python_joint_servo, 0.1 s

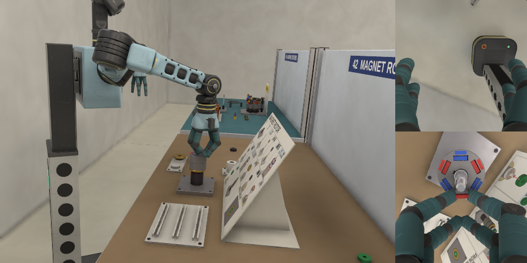R joints 53 117 -68 120 98 -72 6, 290 -493 989, 0 1 -100, 100 -2 0, 10, tips 19 -12 130, 19 14 131, -19 6 128, -19 -5 128. L joints 93 99 -79 136 -80 100 -52, 310 350 1076, 0 0 -100, 0 -100 0, 112, tips 19 66 131, 19 -66 131, -19 -66 131, -19 66 131. Torso joints 744. Base. Camera -195 -1451 1314, 42 88 -23, 91 -42 5
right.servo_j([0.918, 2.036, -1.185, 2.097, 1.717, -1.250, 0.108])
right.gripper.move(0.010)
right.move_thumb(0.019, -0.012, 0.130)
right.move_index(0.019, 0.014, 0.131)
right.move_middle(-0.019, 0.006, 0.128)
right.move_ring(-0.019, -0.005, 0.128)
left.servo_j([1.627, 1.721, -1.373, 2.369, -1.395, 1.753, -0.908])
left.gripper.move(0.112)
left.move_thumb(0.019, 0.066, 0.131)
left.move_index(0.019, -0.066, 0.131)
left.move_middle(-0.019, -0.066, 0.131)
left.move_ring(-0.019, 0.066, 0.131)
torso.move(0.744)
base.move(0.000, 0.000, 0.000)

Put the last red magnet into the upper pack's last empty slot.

right.servo_j([0.917, 2.035, -1.186, 2.096, 1.716, -1.249, 0.107])
right.gripper.move(0.000)
right.move_thumb(0.019, -0.005, 0.128)
right.move_index(0.019, 0.002, 0.127)
right.move_middle(-0.019, -0.001, 0.125)
right.move_ring(-0.019, 0.001, 0.124)
